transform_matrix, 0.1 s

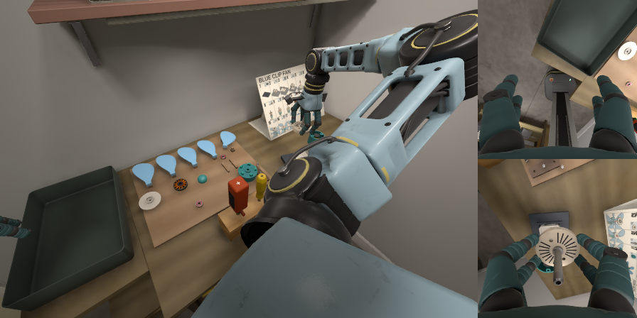R 152 -687 1003, 0 -1 -100, 67 -75 1, 52, tips 19 -33 130, 19 35 131, -19 34 131, -19 -33 131. L 509 46 1079, 0 0 -100, 0 -100 0, 112, tips 19 66 131, 19 -66 131, -19 -66 131, -19 66 131. Base. Head -62 45. Camera 91 -74 1401, 33 -62 -71, -88 -47 0
right matrix: 0.746 0.666 0.003 0.152 0.666 -0.745 -0.011 -0.687 -0.005 0.010 -1.000 1.003; gripper: 0.052; thumb: 0.019 -0.033 0.130; index: 0.019 0.035 0.131; middle: -0.019 0.034 0.131; ring: -0.019 -0.033 0.131
left matrix: 1.000 0.000 -0.002 0.509 0.000 -1.000 0.002 0.046 -0.002 -0.002 -1.000 1.079; gripper: 0.112; thumb: 0.019 0.066 0.131; index: 0.019 -0.066 0.131; middle: -0.019 -0.066 0.131; ring: -0.019 0.066 0.131
base: 0.000 0.000 0.000
head: -1.081 0.784

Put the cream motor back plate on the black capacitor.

right matrix: 0.893 0.451 -0.001 0.116 0.451 -0.893 -0.010 -0.701 -0.006 0.009 -1.000 1.025; gripper: 0.037; thumb: 0.019 -0.013 0.125; index: 0.019 0.004 0.122; middle: -0.019 0.002 0.122; ring: -0.019 -0.002 0.122
